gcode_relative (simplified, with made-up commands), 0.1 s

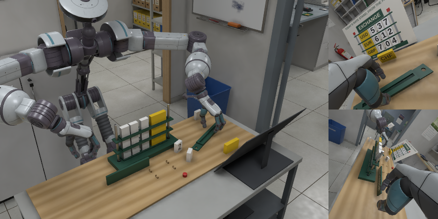R 670 -323 184, 0 0 -100, 33 95 1, 32, tips 21 32 153, 29 84 155, 5 84 154. L 725 358 64, 1 1 -100, -95 -31 -1, 48, tips 21 -24 153, 30 -92 155, 5 -93 155. Base. Camera 1683 -665 988, -69 52 -51, 60 80 0

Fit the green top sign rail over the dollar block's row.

T1 G91 G1 X0.0 Y0.0 Z0.0 A0.0 B0.0 C0.0 S31.6
T2 G91 G1 X-1.0 Y0.0 Z-9.1 A0.0 B0.0 C0.0 S48.7
